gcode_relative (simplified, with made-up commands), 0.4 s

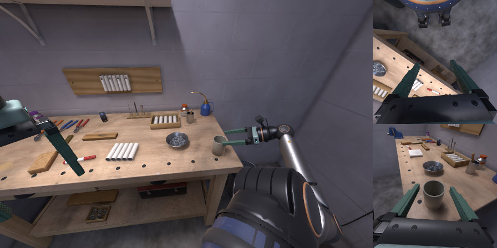R 237 -557 108, 87 29 -39, 31 -95 -2, 80. L 348 -11 302, 0 0 -100, 0 100 0, 80. Camera 95 -69 503, 52 -65 -56, -78 -63 0

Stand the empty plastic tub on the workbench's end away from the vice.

T1 G91 G1 X-20.8 Y-7.1 Z55.7
